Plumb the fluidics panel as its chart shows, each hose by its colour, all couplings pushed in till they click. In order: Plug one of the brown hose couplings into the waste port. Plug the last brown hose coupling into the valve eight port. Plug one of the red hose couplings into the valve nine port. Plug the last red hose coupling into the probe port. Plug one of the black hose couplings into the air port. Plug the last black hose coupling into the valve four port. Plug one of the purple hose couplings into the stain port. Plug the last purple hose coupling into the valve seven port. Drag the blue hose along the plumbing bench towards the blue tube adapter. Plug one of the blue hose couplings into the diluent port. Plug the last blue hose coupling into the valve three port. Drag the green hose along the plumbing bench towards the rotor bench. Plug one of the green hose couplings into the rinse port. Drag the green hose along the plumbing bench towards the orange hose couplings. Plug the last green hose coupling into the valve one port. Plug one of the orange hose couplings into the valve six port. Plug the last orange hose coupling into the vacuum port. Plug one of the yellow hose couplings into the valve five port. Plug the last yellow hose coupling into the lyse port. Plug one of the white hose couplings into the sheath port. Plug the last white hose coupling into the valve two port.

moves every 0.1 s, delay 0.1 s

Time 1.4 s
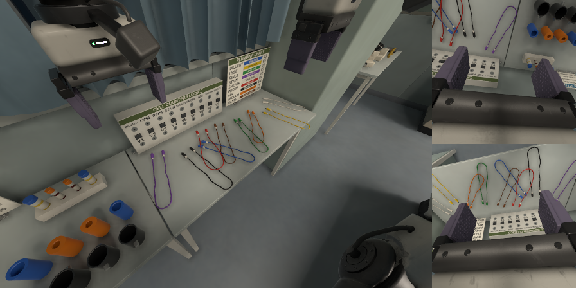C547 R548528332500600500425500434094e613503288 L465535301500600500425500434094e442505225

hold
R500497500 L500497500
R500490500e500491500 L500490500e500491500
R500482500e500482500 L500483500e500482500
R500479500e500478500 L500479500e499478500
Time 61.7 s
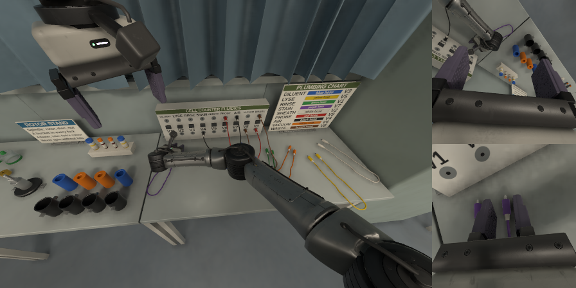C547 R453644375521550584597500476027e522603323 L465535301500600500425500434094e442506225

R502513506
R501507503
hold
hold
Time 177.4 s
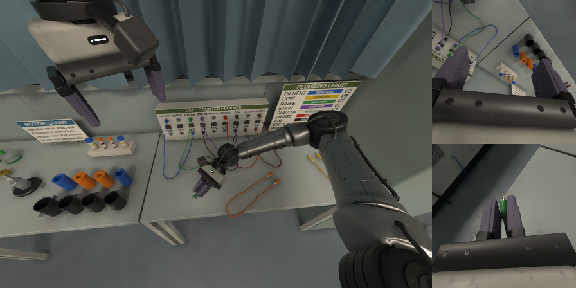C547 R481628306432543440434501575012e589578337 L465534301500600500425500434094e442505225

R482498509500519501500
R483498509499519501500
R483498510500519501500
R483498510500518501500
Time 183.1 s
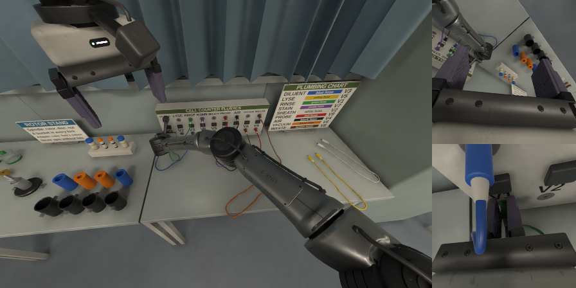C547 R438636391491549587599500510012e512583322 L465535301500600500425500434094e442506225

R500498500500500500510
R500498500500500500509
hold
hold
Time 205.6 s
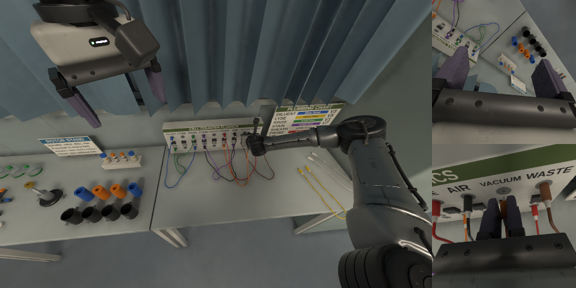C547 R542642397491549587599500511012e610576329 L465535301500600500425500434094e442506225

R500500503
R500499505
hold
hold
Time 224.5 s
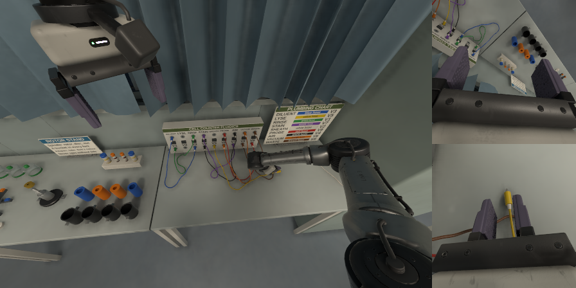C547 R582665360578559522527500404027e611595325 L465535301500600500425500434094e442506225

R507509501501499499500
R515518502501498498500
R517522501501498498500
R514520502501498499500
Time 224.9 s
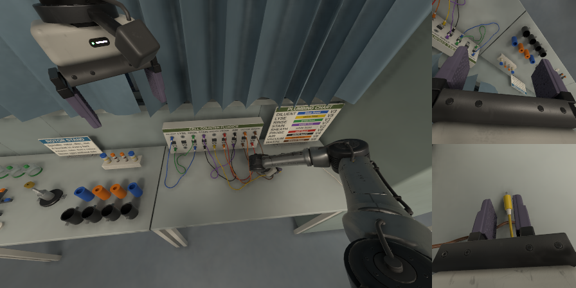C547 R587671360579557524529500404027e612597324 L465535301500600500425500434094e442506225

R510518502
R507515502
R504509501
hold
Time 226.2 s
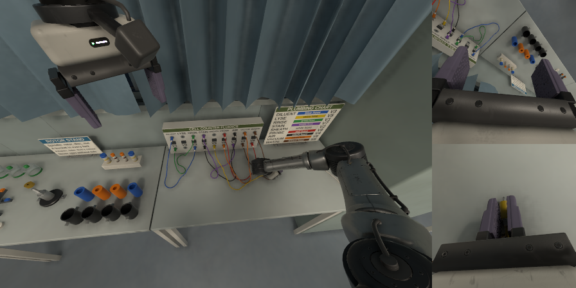C547 R590676361579556525530500405012e612599324 L465535301500600500425500434094e442506225

R498466500500497500500
R499455501500494499500
R499448502501490499500
R499446502501488499500
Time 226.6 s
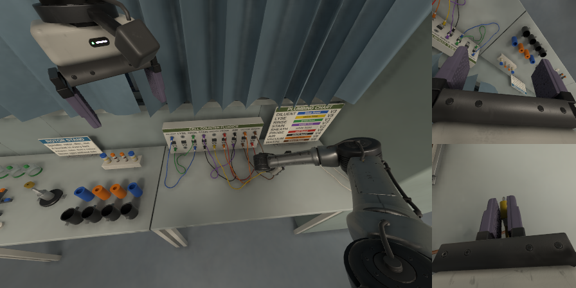C547 R589658361576556533539501408012e619590322 L465535301500600500425500434094e442506225

R494447503501487499500
R484451505501486499500
R470463507501485499500
R456479509501485499500
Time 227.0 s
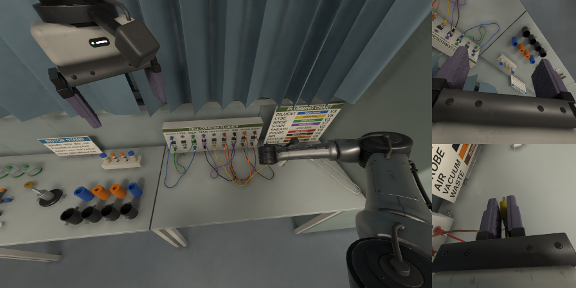C547 R583638363568554548557502418012e623583319 L465535301500600500425500434094e442506225

R447492510501486499500e472511519
R444498510502486499500
R444499511502487499500
R445500510501487499500
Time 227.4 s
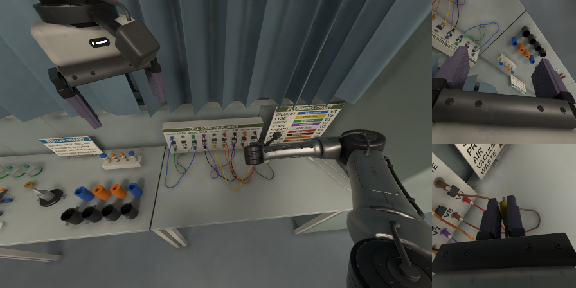C547 R559636367558552562572502431012e610588327 L465535301500600500425500434094e442506225

R444500510501487500500
R444500510501487500500
R444500509501487500500
R445500509501487500500
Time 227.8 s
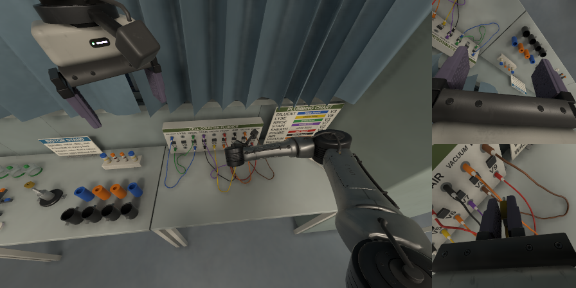C547 R535636371546551573584502446012e594594333 L465535301500600500425500434094e442506225

R445500510501487499500
R445499510501487499500
R444499509501487500500e460500507
R444500509501487500500e461500505
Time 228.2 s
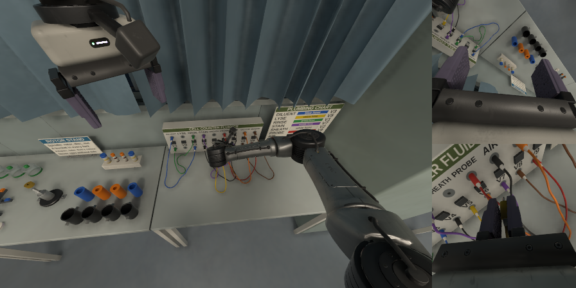C547 R512636375532549581593502463012e577596336 L465535301500600500425500434094e442506225

R444499509501487500500
R445500508501487500500
R445500508501486499500
R444500509501486499500
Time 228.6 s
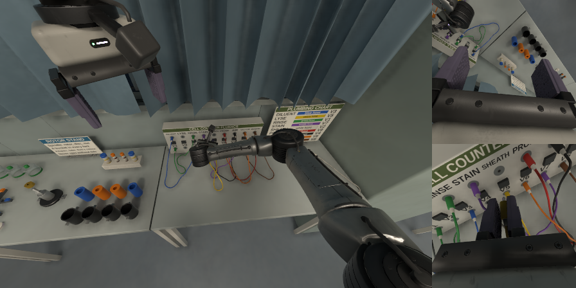C547 R488636378516548586598501481012e560597337 L465535301500600500425500434094e442506225

R444500509501487500500
R444502509501487500500
R448507509501487500500
R453515509500488500500
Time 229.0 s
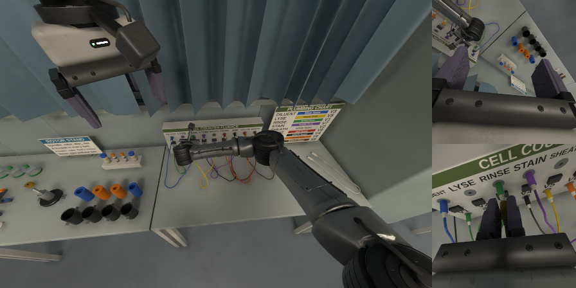C547 R464637382500546589600501500012e543598334 L465535301500600500425500434094e442506225

R465517512500490500500
R479513516500494500500
R492507515500497500500
R499503508
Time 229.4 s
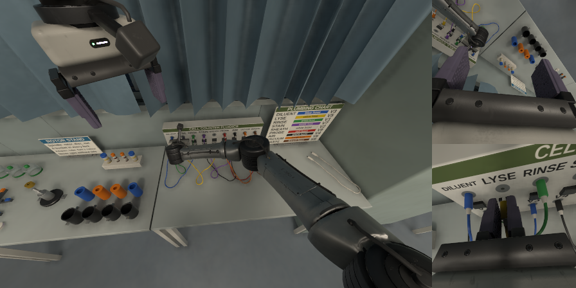C547 R453642388491546588599500510012e534600330 L465535301500600500425500434094e442506225

hold
hold
hold
hold
hold
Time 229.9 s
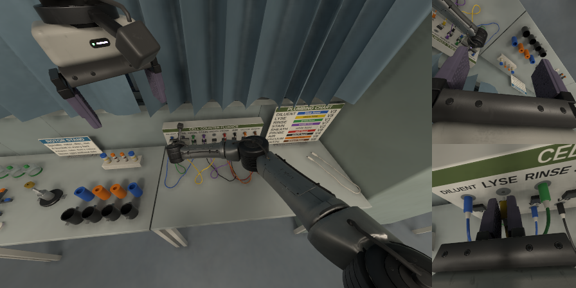C547 R453642388491546588599500510012e535600330 L465535301500600500425500434094e442506225

hold
R500501500
hold
R500500500
hold
R500500501
R499500504
R498501507
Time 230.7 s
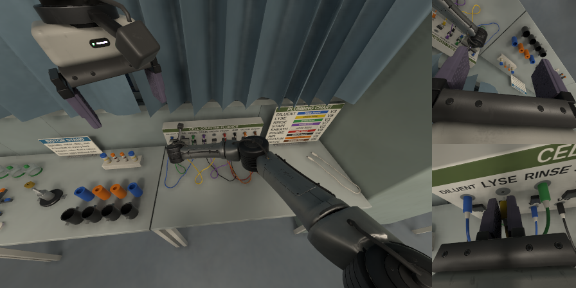C547 R453643388491546588599500510012e534600330 L465535301500600500425500434094e442506225

R498500509
R499499509501500500500
R499497511
R499496515502500500500
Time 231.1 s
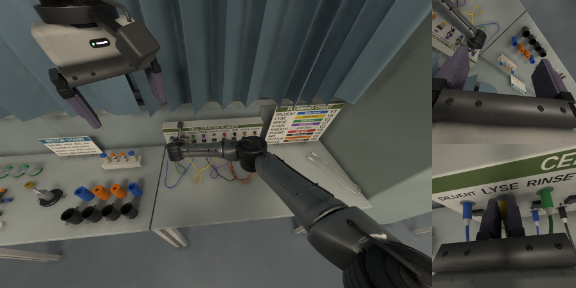C547 R453643391491546588599500510012e532599330 L465535301500600500425500434094e442506225

R498494521503500500500
R498492526504499501500
R498492525504499501500
R498492521
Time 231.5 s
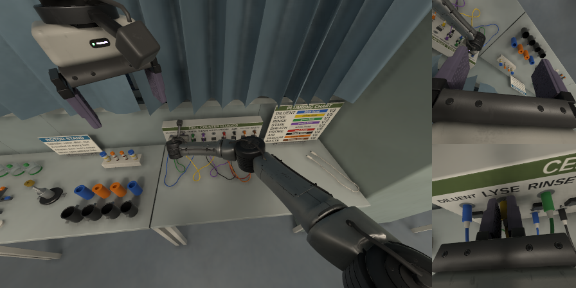C548 R452643394491546588599499510012e531599330 L465535301500600499425500434094e441505226

R499495509502500501500
R500498501501500501500e504498502
R500499499
hold
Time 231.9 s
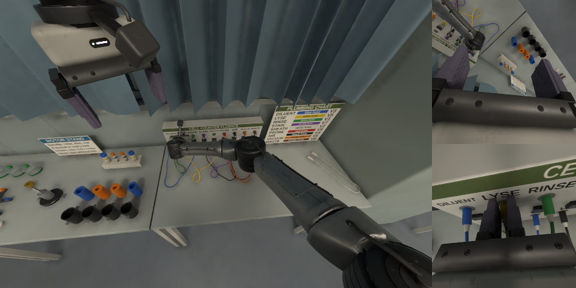C547 R452643393491546588599500510012e532599330 L465535301500600500425500434094e442506225

R500499499500500500500
hold
hold
R500499499500500500517
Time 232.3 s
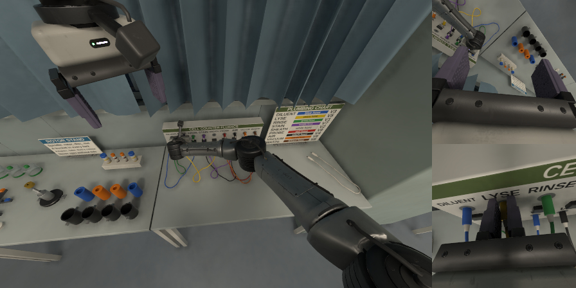C547 R452643393491546588599500511012e532599330 L465535301500600500425500434094e442506225

hold
hold
hold
hold
hold
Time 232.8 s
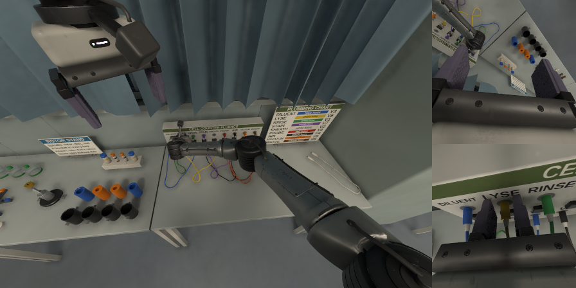C547 R452643393491546588599500510029e532599330 L465535301500600500425500434094e442506225

R500499498
R501492489
R504485479
R513481474
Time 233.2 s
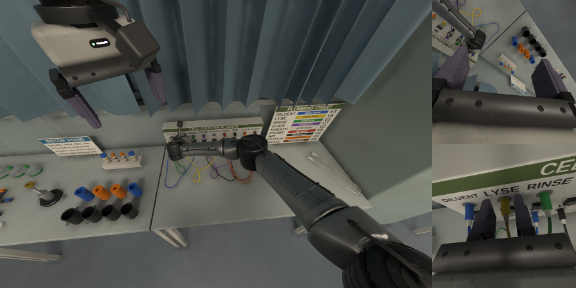C547 R453639388491546588599500511029e535597331 L465535301500600500425500434094e442506225

R524482475501500500500
R539489484
R551497493501501500500
R557501498501501500500
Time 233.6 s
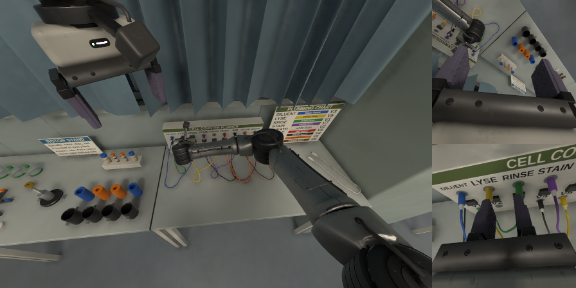C547 R468634381491545589599500510029e552595336 L465535301500600500425500434094e442506225

R557502498501500500500
R557502499501500500500
R556502499501500500500e553490499
R557502498501500500500e551489496
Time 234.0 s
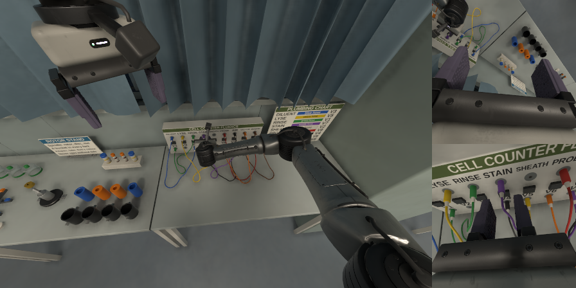C547 R492635380490544589599500511029e575593337 L465535301500600500425500434094e442506225

R556501498e552492492
R556502498501500500500e551494488
R555501498e549490486
R556501498501501500500
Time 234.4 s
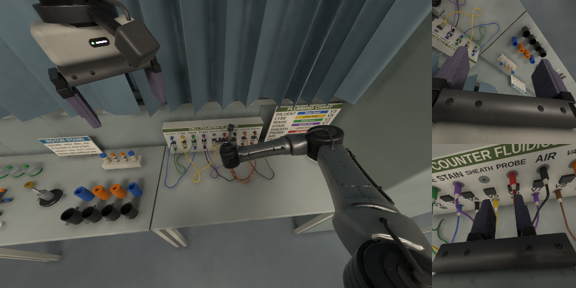C547 R516635380490542590599500511029e598589333 L465535301500600500425500434094e442506225

R555501499502501500500
R555502498
R556501498501500500500
R555501498
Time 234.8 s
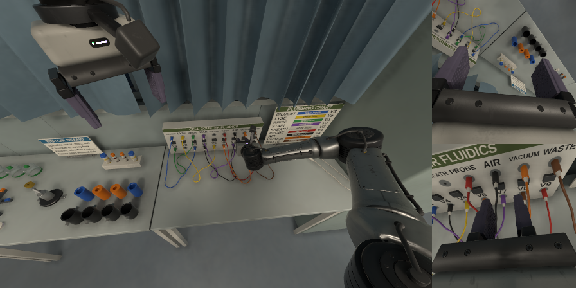C547 R540636379491540591599500510029e617583324 L465535301500600500425500434094e442506225

R555502498501500500500
R554505498502500500500
R555508498503500500500
R554512498503500500500
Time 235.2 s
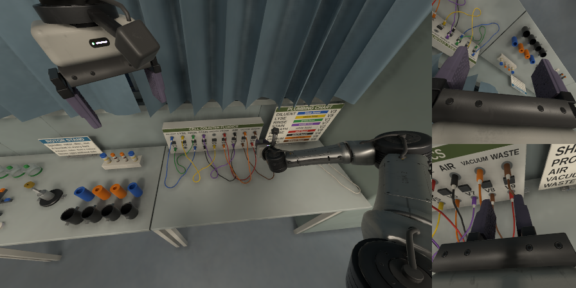C547 R563638378490538592599500510029e633576312 L465535301500600500425500434094e442506225

R553516498503500500500
R552518498503500500500
R551519499504500500500
R551520499504500501500
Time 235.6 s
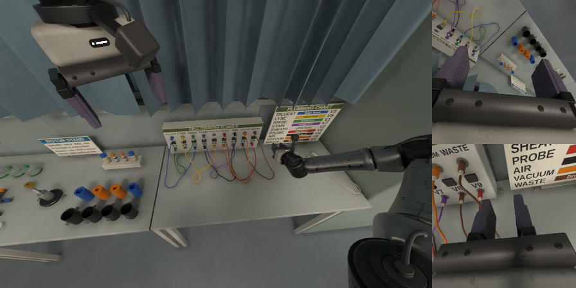C547 R586645378490533594599500511029e639572305 L465535301500600500425500434094e442506225

R551519498503500501500
R552519498502499500500e507497491
R552518499501497499500e506500493
R551517499499495499500
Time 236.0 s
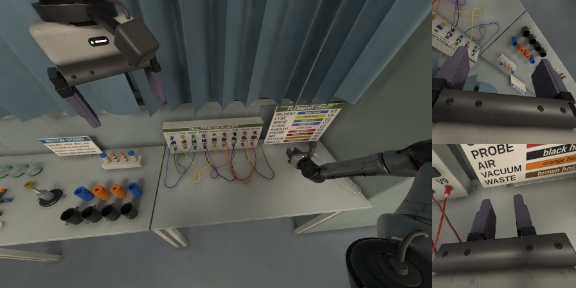C547 R608653378488530595599500513029e642570301 L465534301500600500425500434094e442506225

R551515500497493499500
R552515500495491499500
R553514499494490499500
R552513499493489499500
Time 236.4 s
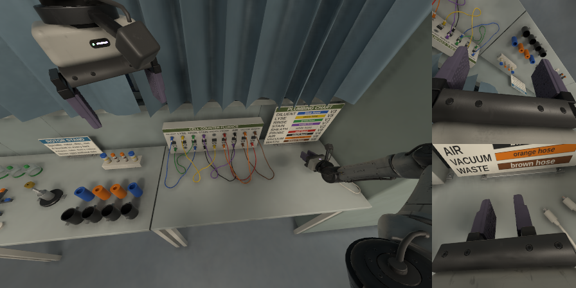C547 R630660378476536590597499526029e642570300 L465535301500600500425500434094e442506225

R549513500493489498500
R539511500495491499500
R527508500496494499500
R514504500
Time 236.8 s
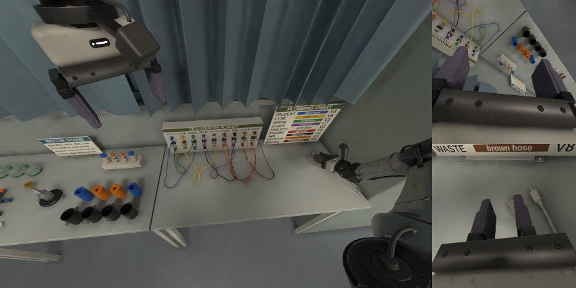C547 R648664378465543583592500539029e639574304 L465535301500600500425500434094e442506225

hold
hold
hold
R496509507498500500500
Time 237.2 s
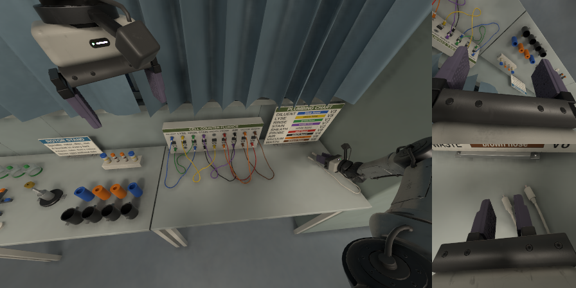C547 R649665378465544583592500539029e639575305 L465535301500600500425500434094e442506225

R493518514496500499500
R491523517496500498500
R493521514497500499500
R496519510498500499500
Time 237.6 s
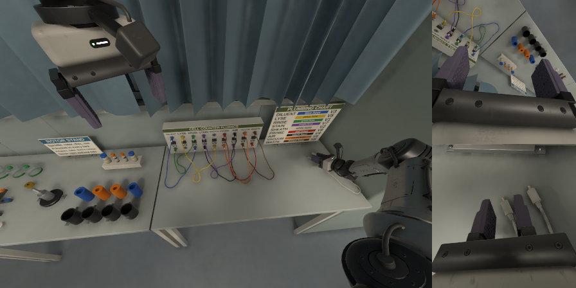C547 R646673384466549580592500539029e634583310 L465535301500600500425500434094e442506225

R498516506
R498509503
hold
hold
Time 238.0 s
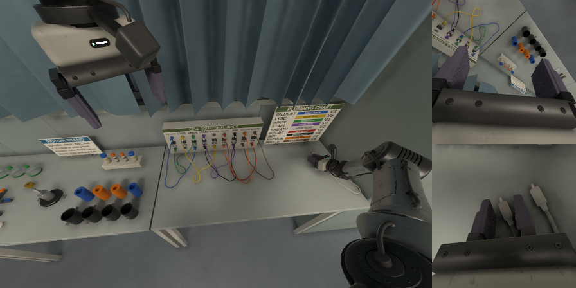C547 R645677386466550580592500539029e631587312 L465535301500600500425500434094e442506225

R500501501500500500471
hold
hold
hold
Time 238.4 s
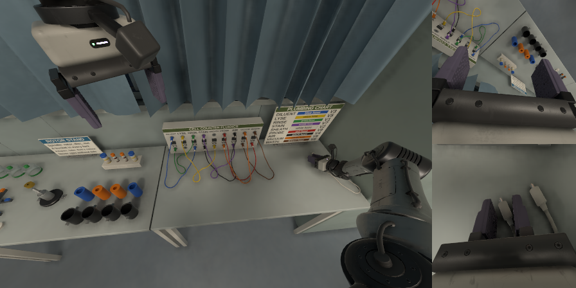C547 R645677386466549580592500539017e631587312 L465535301500600500425500434094e442506225

hold
hold
R499494498
R498481496
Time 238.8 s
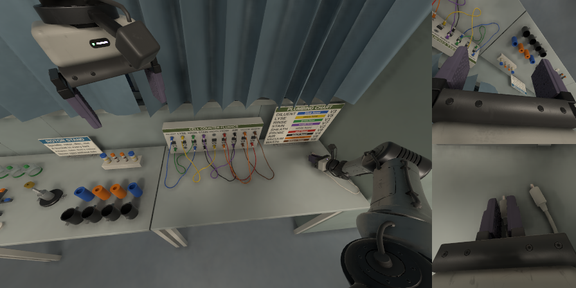C547 R645676385466550580592500539012e631586312 L465535301500600500425500434094e442506225

R492473489500501500500
R480474478
R467479469500501501500e520462476 Le500500499
R460483465500501501500e516468477
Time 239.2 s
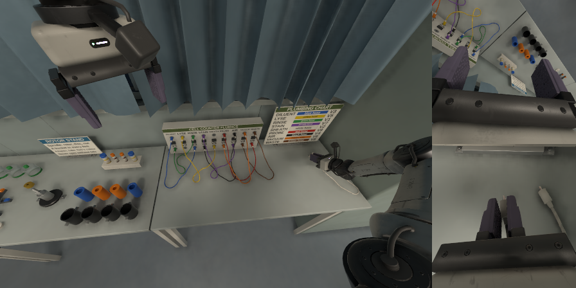C547 R637666377468550581593500537012e641571303 L465535301500600500425500434094e442506225

R459484466500501500500e513474479
R459484468500501500500
R458485469500502500500
R455487471500502501500
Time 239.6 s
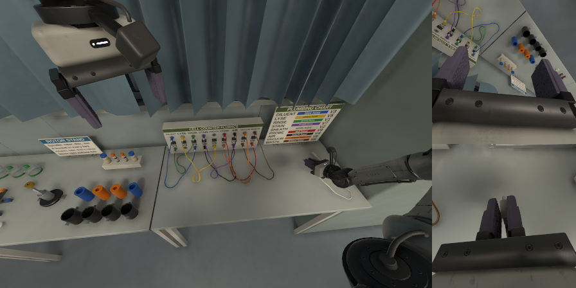C547 R620659363470550582594500535012e645561295 L465535301500600500425500434094e442506225

R453488474500502501500
R452488478500502500500
R451488482500503500500
R449489485500503500500
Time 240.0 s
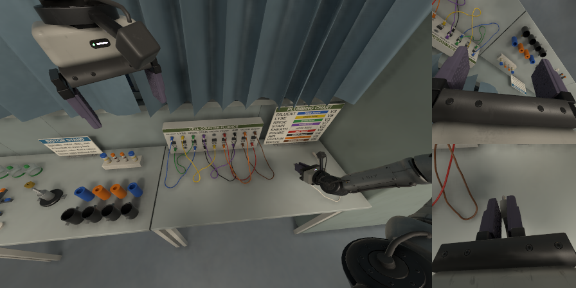C547 R599654353473549583595500531012e645559294 L465535301500600500425500434094e442506225

R448490487500503500500
R448491488500502500500
R447491490500502500500
R447491493500503500500
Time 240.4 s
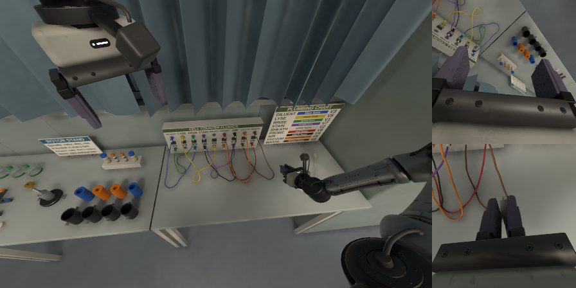C547 R577650347476550584596500527012e642565301 L465535301500600500425500434094e442506225

R446491496499503500500
R446492499499503500500
R446493503500503500500
R447493507500503500500
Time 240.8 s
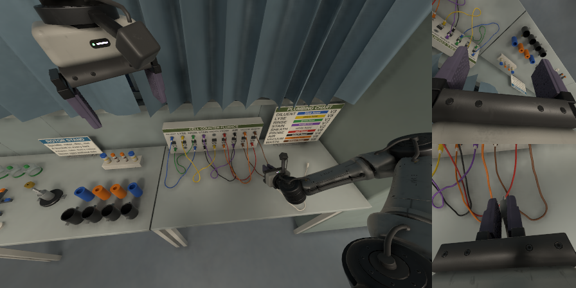C547 R554646347480550584597500523012e632579312 L465535301500600500425500434094e442506225

R447494510499503501500
R447494513499503500500e459527529
R448494515500503500500
R448494516500503500500
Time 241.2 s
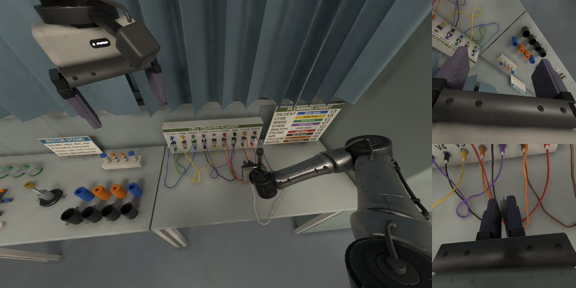C547 R532643352484551584598500518012e615591324 L465535301500600500425500434094e442506225

R450496517499503500500
R451496521499503500500
R455496529500502500500
R462498536501502500500
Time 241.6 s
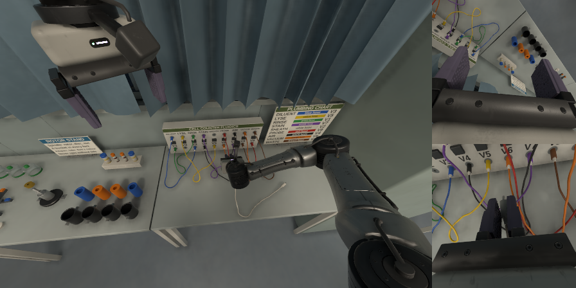C547 R511642361488552584599500514012e595598332 L465535301500600500425500434094e442506225

R471499543501502501500
R479501549501502501500
R486501549502502500500e480497506
R490501543
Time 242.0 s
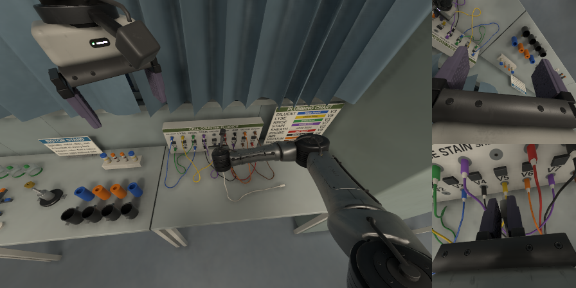C547 R500642380491551586599500511012e584599334 L465535301500600500425500434094e442506225

R494500535
R497501528
R500501519
R500500509
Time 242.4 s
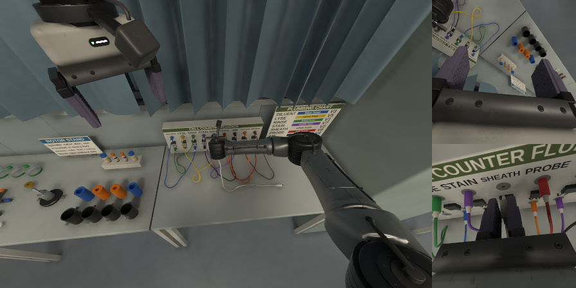C547 R498642392491550586599500511012e579598335 L465534301500600500425500434094e442506225

hold
hold
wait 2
R501501501500501500500
R501502503
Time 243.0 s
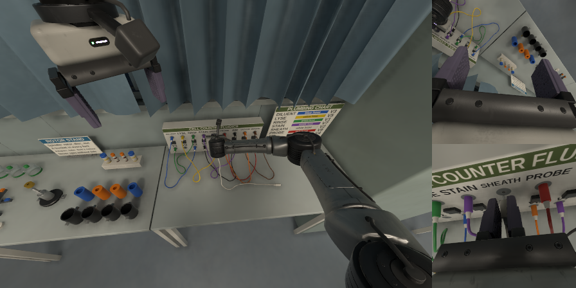C547 R498642393491550586599500511012e579598335 L465535301500600500425500434094e442506225

hold
hold
hold
R500500501
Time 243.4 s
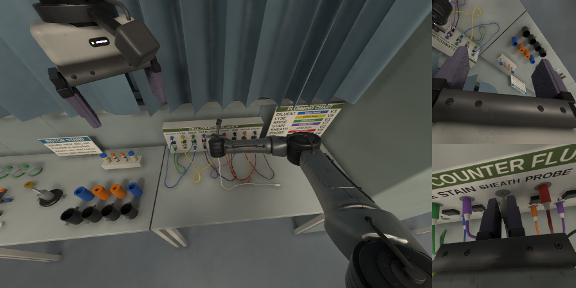C547 R498642394491550586600500510012e579599335 L465535301500600500425500434094e442506225

R500500503
R499499506
R499498508
R500497511501500500500
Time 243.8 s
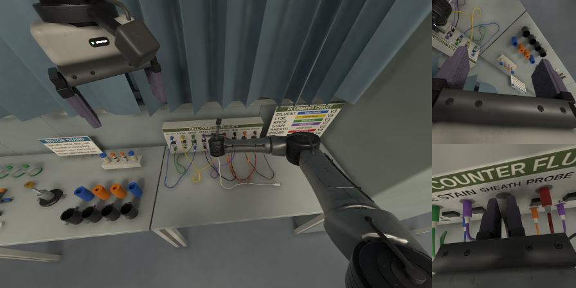C547 R498642395492551586600500510012e578598336 L465535301500600500425500434094e442505225

R499496516502500501500
R499494521503500501500
R499492525
R499492525
